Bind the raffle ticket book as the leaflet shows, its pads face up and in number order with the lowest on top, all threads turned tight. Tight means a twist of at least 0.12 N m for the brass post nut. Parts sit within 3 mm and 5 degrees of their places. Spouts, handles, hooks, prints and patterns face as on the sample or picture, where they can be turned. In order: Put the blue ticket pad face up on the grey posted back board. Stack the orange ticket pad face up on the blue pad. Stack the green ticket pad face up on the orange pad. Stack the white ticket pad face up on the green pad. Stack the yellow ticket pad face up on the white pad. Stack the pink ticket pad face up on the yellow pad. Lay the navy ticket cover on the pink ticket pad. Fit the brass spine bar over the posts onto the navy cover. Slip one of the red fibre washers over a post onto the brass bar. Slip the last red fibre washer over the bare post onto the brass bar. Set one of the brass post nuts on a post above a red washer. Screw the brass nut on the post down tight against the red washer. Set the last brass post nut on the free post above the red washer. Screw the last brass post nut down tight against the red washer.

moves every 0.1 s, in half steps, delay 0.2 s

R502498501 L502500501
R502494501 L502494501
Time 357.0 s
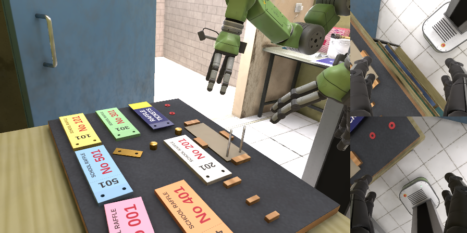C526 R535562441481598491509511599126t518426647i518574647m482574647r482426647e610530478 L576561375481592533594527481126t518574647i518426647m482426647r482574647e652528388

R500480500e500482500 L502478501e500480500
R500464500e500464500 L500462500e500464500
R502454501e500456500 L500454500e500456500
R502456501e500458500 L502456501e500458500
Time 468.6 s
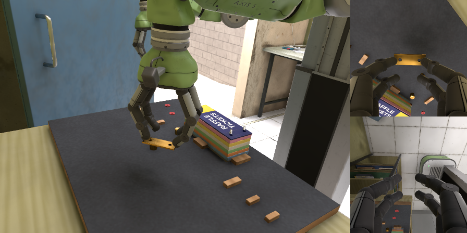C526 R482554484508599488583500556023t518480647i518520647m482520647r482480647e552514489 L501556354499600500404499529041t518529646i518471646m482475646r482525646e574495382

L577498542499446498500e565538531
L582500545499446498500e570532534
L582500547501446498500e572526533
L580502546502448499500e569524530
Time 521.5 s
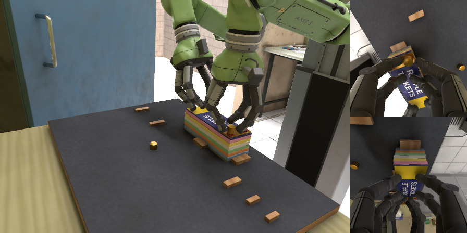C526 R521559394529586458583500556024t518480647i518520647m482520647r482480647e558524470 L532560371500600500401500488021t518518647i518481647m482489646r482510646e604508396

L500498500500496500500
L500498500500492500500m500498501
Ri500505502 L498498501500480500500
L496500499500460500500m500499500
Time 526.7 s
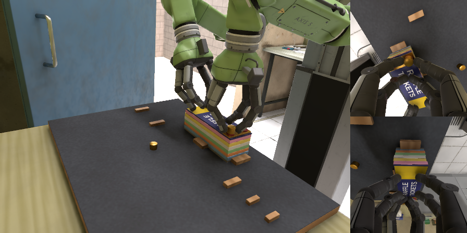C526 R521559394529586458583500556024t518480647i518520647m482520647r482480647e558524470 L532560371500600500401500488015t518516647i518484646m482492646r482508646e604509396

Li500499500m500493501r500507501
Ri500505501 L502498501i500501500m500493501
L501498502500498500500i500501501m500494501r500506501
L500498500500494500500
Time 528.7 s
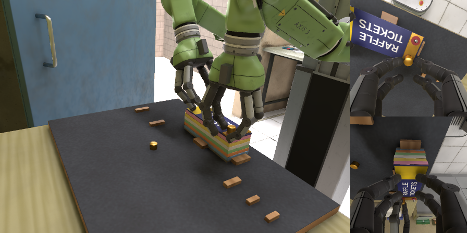C526 R521559394529586458583500556024t519480646i518520646m482520647r482480647e559524470 L530559363500600500584500446018t518517646i518483647m482483646r482517646e598519391

L519500501500384500500t500496500i500505500
L518500505500386500500t500496500i500505499m500504500r500496500
L517500508500388500500t500501500i500500499m500504500r500496500
Rt500500501 L513500509500404500500m500504500r500496500
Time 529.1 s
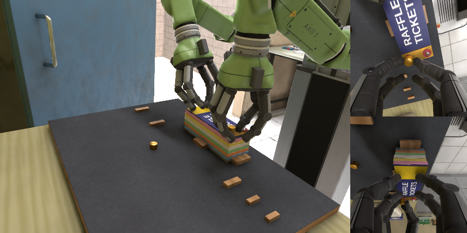C526 R521559394529586458583500556024t519480646i518520647m482520647r482480647e558524470 L534560362500600500596500529013t518514647i518485647m482486646r482514646e600524391

L509498508500426500500m500504501r500496501
L506500507500460500500m500504500r500496500
Ri500504502 Lm500505500r500495500e510464505
L500500500502504499500r500497500
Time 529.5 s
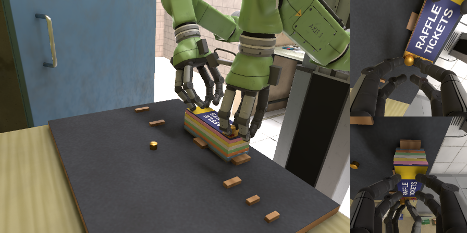C526 R521559394528586458583500556024t519480647i518520647m482520647r482480647e558524470 L537559364500600500559500580015t518516647i518485646m482490647r482510647e602525392

L498500499502512499500t500495498i500506498m500506497r500494497
Rt499500500 L497500497500530500500t500490496i500513495m500512494r500488494
L494500495498554501500t500489496i500515495m500513493r500486493
L490498493500580500500i500514494m500513493
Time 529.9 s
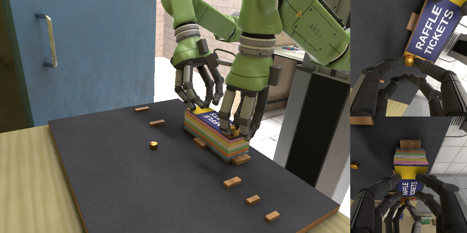C526 R521559394528586458583500556024t519480647i518520647m482520647r482480647e558524470 L536560364500600500563500577013t518515646i518486646m482494646r482506646e602525392

L486498494500602500500t500490496i500515494m500514493r500486493
Ri500504502 L484500494500614500500t500489496
Rt501499500 L483498499500616500500
L482498503500616500500
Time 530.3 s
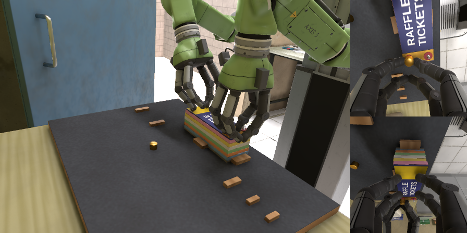C526 R521559394529586458583500556023t518480647i518520647m482520647r482480647e558524470 L534560362500600500597500524010t518514646i518487646m482494645r482505646e601523391

L483500507499614502500
L486498510501616502500
L489498514500616500500
L490500515500616500500
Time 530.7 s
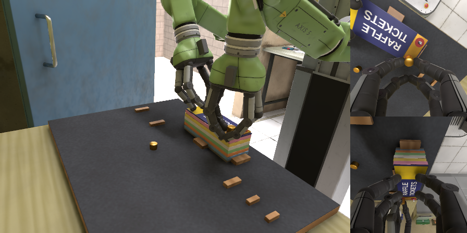C526 R521559394529586458583500556024t518480647i518520647m482520647r482480647e558524470 L530560363500600500581500442010t518513646i518487646m482494645r482505646e598519391

Rt500500499 L495500518500616500500
L499498519500614500500
L501498518500614500500
Rt500500501 L505498517501616502500
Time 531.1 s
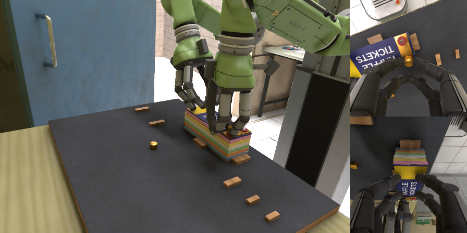C526 R521559394529586458583500556024t518480646i518520647m482520647r482480647e558524470 L528560366500600500509500400010t518513646i518487646m482494645r482505646e598515392

Rt500500501 L511498516501616502500
L515500515500616500500
Ri500505501 L516500512498614501500t500492497i500513495m500511495r500489495
L515498508500596500500t500497499i500505498m500504498r500496498
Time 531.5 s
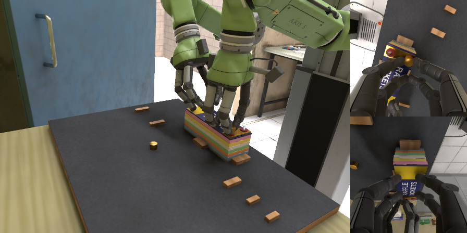C526 R521559394529586458583500556024t518480647i518520647m482520647r482480647e558524470 L529560370500600500430500429010t518513646i518487646m482494645r482505646e601512394

L512498505500574500500t500501500i500499500m500499500r500501500
L507500502500542500500t500501500m500499500r500501500
Ri500504502 Lt500502500i500498500m500498500r500502500
L501500502500502500500t500502500i500498500m500498500r500502500
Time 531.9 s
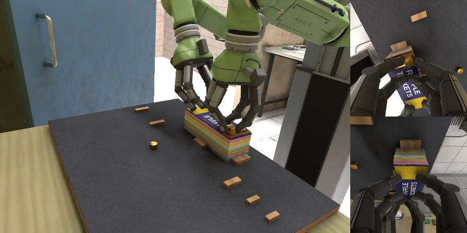C526 R521559394528586458583500556024t518481646i518520646m482520647r482480647e558524470 L532560371500600500401500485013t518514647i518485646m482493646r482507646e604510395

Lt500503500i500496500m500497500r500503500
Rt500499500 Lt500502500i500497500
Lt500500499i500499500m500493500r500507500
L502498499t500499499i500501500m500493500r500507500
Ri500504502 L502498499500498500500t500499500
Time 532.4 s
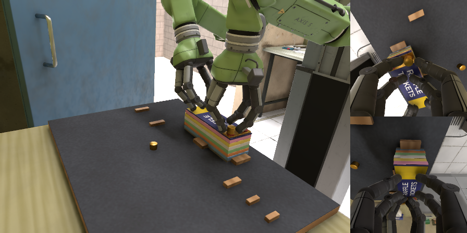C526 R521559394528586458583500556024t518480646i518520646m482520647r482480647e558524470 L532560371500600500401500488019t518518647i518482646m482490646r482510646e604510395

L500498500500496500500t500500501m500496501r500504501
L498498501500492500500
L498500501500480500500
L496500499500460500500
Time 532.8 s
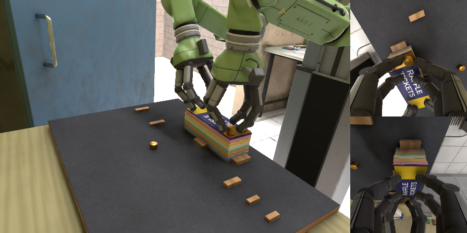C526 R521559394529586458583500556024t518480646i518520646m482520647r482480647e558524470 L532560371500600500401500486018t518517646i518483646m482484646r482516646e604510395

Rt501499501 L491500496500434500500
L488498493500408500500
L486498489500390500500
L488500487500384500500
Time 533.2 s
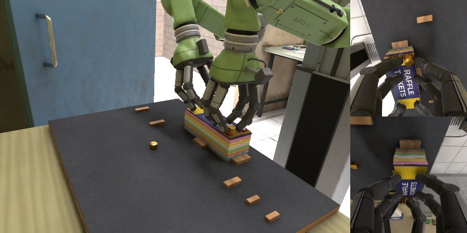C526 R521559394529586458583500556024t518480646i518520646m482520647r482480647e558524470 L531560371500600500409500458018t518517647i518483646m482483647r482517647e603511395

L493500483500384500500
Ri500504502 L497498482500384500500
L501498481500384500500
L503500482500384500500
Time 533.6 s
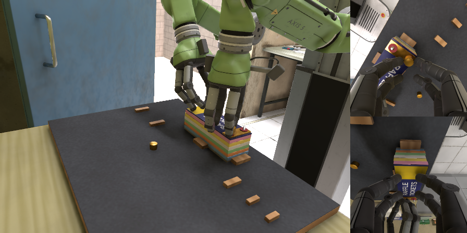C526 R521559394528586458583500556024t519480647i518520646m482520647r482480647e559524470 L528560368500600500471500404018t518517647i518483646m482483647r482517647e599515393

L508500485500384500500
L513500486500384500500
L515500487500386500500
L516498491500386500500
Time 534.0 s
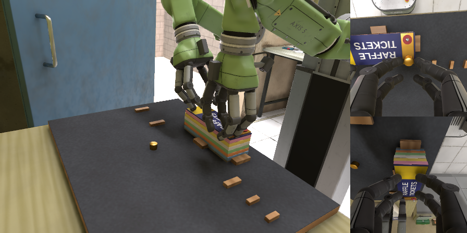C526 R521559394528586458583500556024t519480647i518520647m482520647r482480647e559524470 L529560364500600500554500416018t518517647i518483646m482483647r482517647e598518391

Rt500498500 L518500497500384500500t500494500i500504501m500505500r500494500
L518500499500384500500
L520500503500384500500t500494500i500505500m500505500
Rt500498501i500504503 L517500508502384499500t500499500i500501500m500506500r500494500
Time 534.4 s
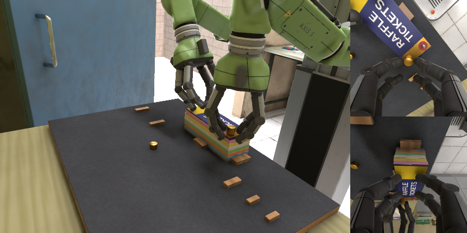C526 R521559394528586458583500556024t519480647i518520647m482520647r482480647e559524470 L532560362500600500599500486017t518516647i518483646m482483647r482517647e599522391

L513500509502394499500t500500499i500501499m500505500r500494500
Rt500499501 L511500509500414500500m500506500r500494500
Ri500505502 L507500508500444500500m500506500r500495500
L503500503500476500500t501495498i500505498m500503498r500497498
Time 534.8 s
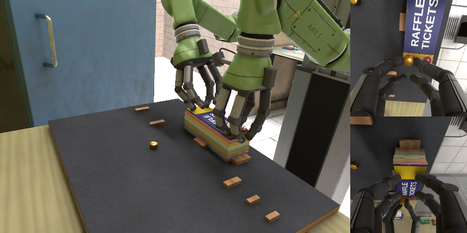C526 R521559394529586458583500556024t518479647i518519647m482520647r482480647e558524470 L536560363500600500577500564013t518514648i518485647m482490647r482509647e601525392

L500500500500496500500t501491497i500512496m500508495r500491495
L499500498500506500500t500489496i500514495m500510494r500489494
Ri500505502 L498498499500520500500
L494498495500542500500m500510495r500490495
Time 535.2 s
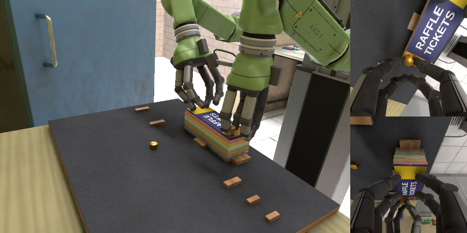C526 R521559394529586458583500556024t518480647i518520647m482520647r482480647e558524470 L537560364500600500558500581012t518514647i518486647m482493646r482506646e602525392

Ri500506502 L492500494500568500500i500513495
L488500493500594500500t500489496i500514495m500511495r500489495
Ri500506501 L484500494500610500500t500488495i500516493m500513494r500487493
Rt500499500 L482500497500614500500t501487495i500518493m500514494r500486493
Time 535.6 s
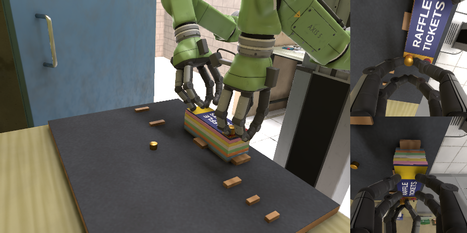C526 R521559394529586458583500556024t518480647i518520647m482520647r482480647e558524470 L536560363500600500580500560011t518513647i518486647m482494645r482505646e602524392

L482500501500616500500
Rt500499500 L483500507500616500500
L484500511501616502500m500514493
L487500514501616502500
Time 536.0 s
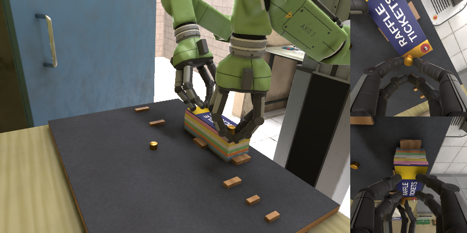C526 R521559394528586458583500556024t518480646i518521646m482520647r482480647e558524470 L532560362500600500598500481010t518513647i518486647m482494646r482505645e599520391

L490500517498616501500
Ri500504502 L493500521498614501500
L498500521500616500500
L502500520500616500500
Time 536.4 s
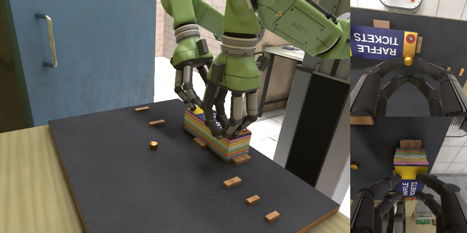C526 R521559394529586458583500556024t518480646i518521646m482520647r482480647e559524470 L528560364500600500549500413010t519512647i518486647m482494645r482505645e598517392

L506500519500614500500
L511500518500614500500
L515500515500616500500
Rt500499501i500504503 L516500512500616500500t499488495i501518492
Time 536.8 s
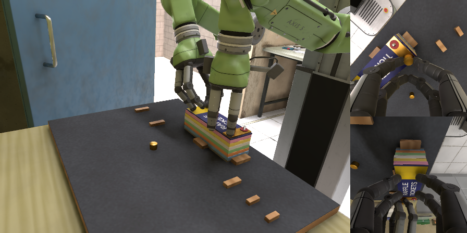C526 R521559394529586458583500556024t518480646i518520646m482520647r482480647e559524470 L528560368500600500466500406010t519512647i518486647m482494645r482505645e599514393

L517500508498606501500t500493497i501510496m500508496r500492496
L516500504498586501500t500499500i500501500m500501500r500499500
L511500501500558500500t501501500i500499500m500499500r500501500
L506500498500528500500t500501500i500499500m500498500r500501500
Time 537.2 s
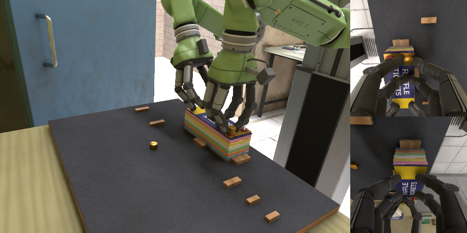C526 R521559394529586457583500556024t518480647i518520647m482520647r482480647e558524470 L531560371500600500407500462010t518512647i518486647m482494646r482505646e603511395

Lt500502500i500498500m500498500r500502500e502462501
Ri500506502 Lt500503500i500498500m500498500r500502500e502464499
Rt501499500 Lt500505499i500496499m500493500r500509500e501464502
Lt500502499i500497499m500492500r500509500
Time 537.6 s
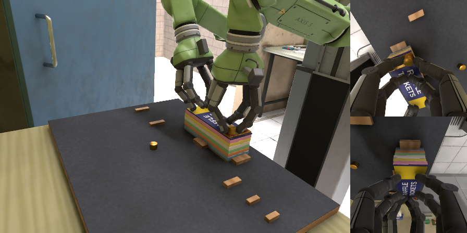C526 R521558394529586458583500556024t518480647i518519647m482520647r482480647e558524470 L532560371500600500401500488015t519515647i518484647m482492646r482507646e604510396

Li500500499
Rt500499500 Lm500496501
L501498502500498500500i500502500
L500498500500494500500
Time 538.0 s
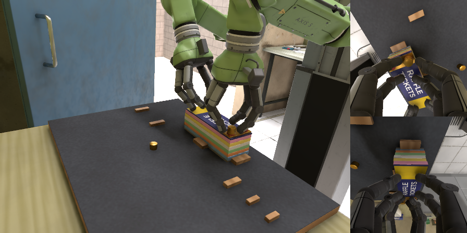C526 R521559394529586458583500556024t519480647i518520647m482520647r482480647e558524470 L532560371500600500401500488021t519518647i518481646m482485646r482515646e604510396

Ri500506501 L498498501500492500500r500501500
L498500499500482500500
L496500499500460500500
Rt500499500 L491498496500432500500
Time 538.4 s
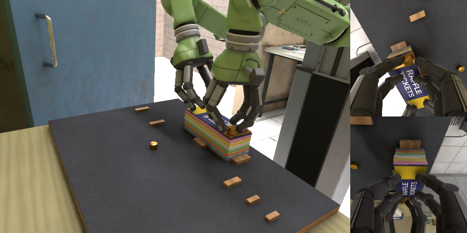C526 R521559394529586458583500556024t519480647i518520647m482520647r482480647e558524470 L532560371500600500401500484019t519518647i518483646m482483647r482517646e604510395

Rt500499500i500505502 L488500493500406500500
L486500489500392500500
L490498486500386500500
L493498483500384500500
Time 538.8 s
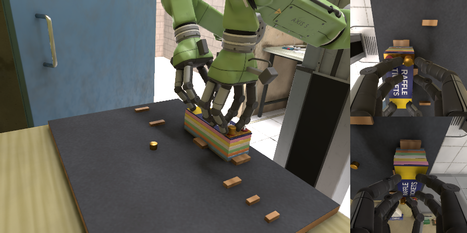C526 R521559394528586458583500556024t519480646i518520646m482520647r482480647e559524470 L530560370500600500419500441019t519518647i518483646m482483647r482517646e602512395

Rt500500501 L497500482500384500500
L499500484500384500500
L504498484500386500500
L508498485500386500500
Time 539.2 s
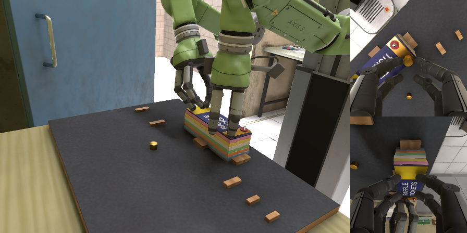C526 R521559394529586458583500556024t519480646i518520646m482520647r482480647e558524470 L528560367500600500492500400019t519518647i518483646m482483647r482517646e598516393

Ri500504502 L513500486500384500500
L515500487500384500500
L516498491500384500500
Rt500499500 L517500495500384500500t500495500i500505500m500506500r500496501
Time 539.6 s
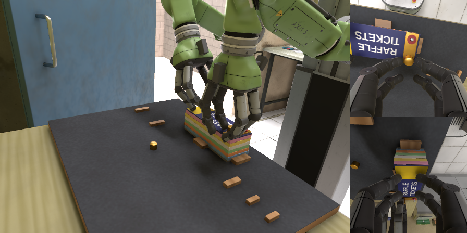C526 R521559394528586457583500556024t518480647i518521646m482520647r482480647e559524470 L529560364500600500571500429019t519518647i518483646m482483647r482517646e598519391

L518500499500386500500
L520500503500384500500t500495500i500505500r500496500
Ri500504503 L519500507500384500500t500501500i500502500m500506500r500494500
Rt500499501 L515500510500394500500i500500499m500506500r500494500
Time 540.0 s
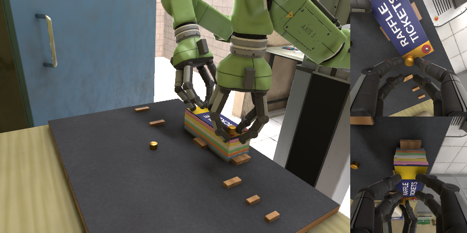C526 R521559394528586458583500556024t518480646i518520646m482520647r482480647e559524470 L533560362500600500600500507014t519515647i518485647m482486647r482515647e600523391

L511500509502414499500m500506500
L506500507502442499500m500505500r500494500
L503500503t500497499i500503499m500503498r500497498
Ri500505502 L501500502500498500500t500493498i500508498m500507496r500493496
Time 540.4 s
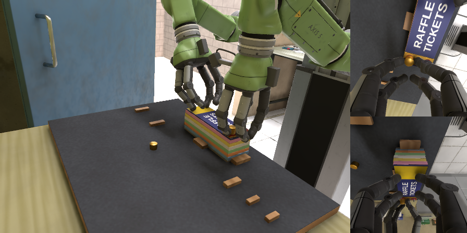C526 R521558394529586458583500556024t518480647i518520647m482520647r482480647e558524470 L536560364500600500567500575015t519516647i518485646m482493647r482509647e602525392

L500500500500508500500t500490497i500513496m500512494r500488494
L499500498500520500500t500490496i500514495m500513494r500487494
L496498495498540501500
Rt500500499i500505501 L491498492498566501500
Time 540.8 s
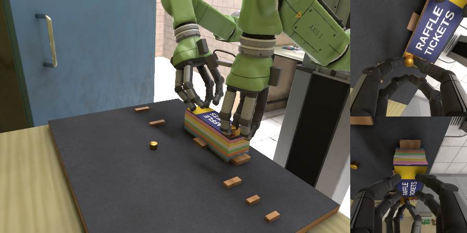C526 R521558394529586458583500556024t518480647i518520647m482520647r482480647e558524470 L536560364500600500560500580011t519514647i518487646m482495646r482507646e602525392

L487500491500594500500
L486498494500610500500
L482498497500614500500
L482500501500616500500
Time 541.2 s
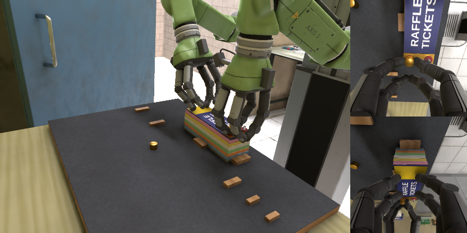C526 R521559394529586458583500556024t518480646i518520647m482520647r482480647e558524470 L535560363500600500590500544010t519514646i518488646m482495646r482507646e601523392

L483500505500616500500
Rt500500501 L486498508500616500500
L486498510501616502500
L489500514501616502500
